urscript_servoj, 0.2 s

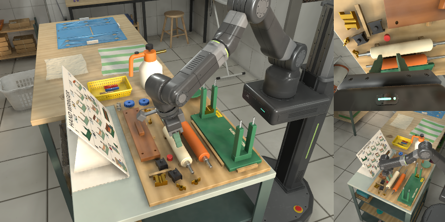R joints -24 58 56 5 78 25, 628 204 101, -23 0 -97, -4 -100 1, 38. Torso joints 529. Base. Camera 873 911 741, -24 -79 -57, -95 30 -2
servoj([-0.4187, 1.0197, 0.9703, 0.0947, 1.3625, 0.4347])
rq_move(166)
set_torso([0.529])
set_base([0.000, 0.000, 0.0000])

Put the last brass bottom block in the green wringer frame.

servoj([-0.4692, 1.0807, 0.8621, 0.0613, 1.3097, 0.5128])
